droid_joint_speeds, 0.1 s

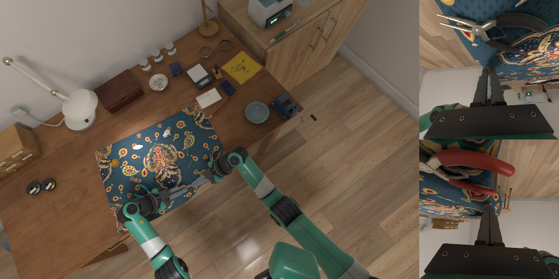R joints -10 62 43 -131 87 111, 528 83 772, 7 78 -62, -100 9 0, 0. L joints 12 69 33 -134 103 93, 534 135 776, 5 -71 -71, 100 8 0, 6. Torso joints 95. Base. Camera 359 4 1697, 32 -7 -95, -47 -88 -10

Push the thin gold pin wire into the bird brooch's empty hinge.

[0.00, 0.00, 0.00, 0.00, 0.00, 0.00, 1.00, 0.00, 0.00, 0.00, 0.00, 0.00, 0.00, 0.96, 0.000, 0.000, 0.000, 0.00]
